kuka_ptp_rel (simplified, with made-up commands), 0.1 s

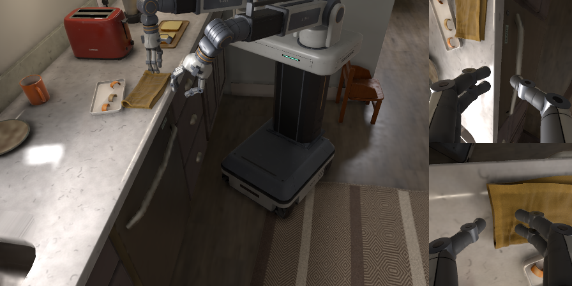R joints 14 99 72 5 -95 -45, 540 -280 962, 11 8 -99, 85 51 13, 40, tips 0 -29 145, 12 28 147, -12 28 146. L joints -2 102 145 29 -82 -56, 667 21 1040, 29 -49 -82, -42 70 -57, 27, tips 0 22 145, 12 -21 146, -12 -21 146. Torso joints 613. Camera 1281 789 1682, -51 -53 -68, -67 74 -7

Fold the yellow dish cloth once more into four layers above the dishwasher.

R: PTP_REL {A1 -0.01, A2 -0.82, A3 -0.6, A4 0.00, A5 0.81, A6 -0.07}
L: GRIP(26.4)
